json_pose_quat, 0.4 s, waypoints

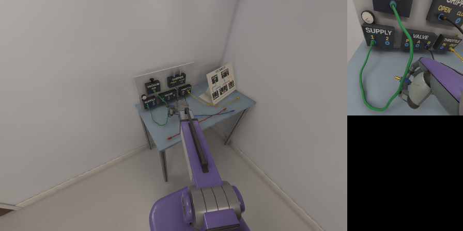R 700 -82 52, 6 41 -91, 93 -34 -9, 0, tips 17 36 104, 19 58 104, 7 33 70, -8 29 64, -17 31 56. Base. Camera 31 141 775, 65 -26 -72, -37 -93 0
{"arm": {"position": [0.700, -0.082, 0.052], "rotation": [0.155, -0.807, -0.551, -0.144], "gripper": 0.000, "thumb": [0.017, 0.036, 0.104], "index": [0.019, 0.058, 0.104], "middle": [0.007, 0.033, 0.070], "ring": [-0.008, 0.029, 0.064], "little": [-0.017, 0.031, 0.056]}, "base": [0.000, 0.000, 0.000]}

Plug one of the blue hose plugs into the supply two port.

{"arm": {"position": [0.778, -0.033, 0.050], "rotation": [0.135, -0.899, -0.381, -0.168], "thumb": [0.019, 0.050, 0.096], "index": [0.021, 0.045, 0.095], "ring": [-0.009, 0.029, 0.063], "little": [-0.016, 0.031, 0.057]}}
